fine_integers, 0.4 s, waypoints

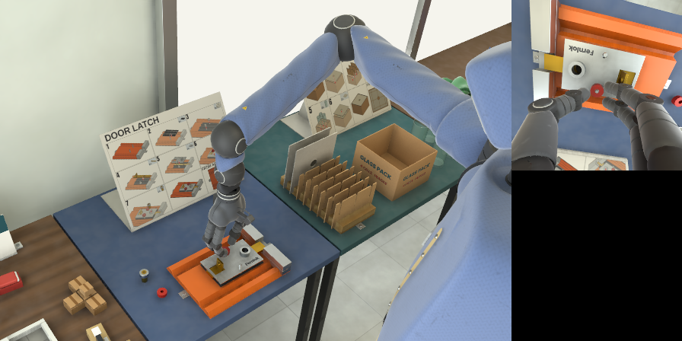R 670 -110 71, 0 0 -100, 19 98 0, 22, tips 0 -23 177, 15 21 178, -15 21 179. Base. Camera 73 862 1283, 37 -68 -64, -85 -52 7
67030,-11007,7139,-3059,-31247,74,2187,0,-2303,17665,1517,2148,17808,-1517,2120,17853,0,0,0

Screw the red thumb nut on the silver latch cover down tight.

67275,-11035,7143,9102,-29972,37,2155,0,-2264,17658,1517,2161,17803,-1517,2132,17847,1,9,3
